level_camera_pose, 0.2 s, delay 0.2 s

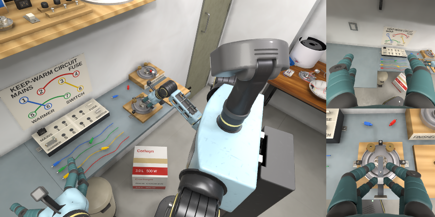R -15 888 836, -43 83 37, 66 1 75, 22, tips 19 -19 131, 19 19 131, -19 13 129, -19 -13 129. L -209 490 182, -62 46 63, 66 -12 74, 112, tips 19 66 131, 19 -66 131, -19 -66 131, -19 66 131. Base. Camera 976, 6 75 66, 100 -8 0
R496722459457583537566501575022t500500500i500500500m500500500r500500500 L448622296438546563566488574112t500500500i500500500m500500500r500500500 B500500500

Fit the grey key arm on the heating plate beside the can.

R496724459457583536566501575022t500501500m500495498r500505498
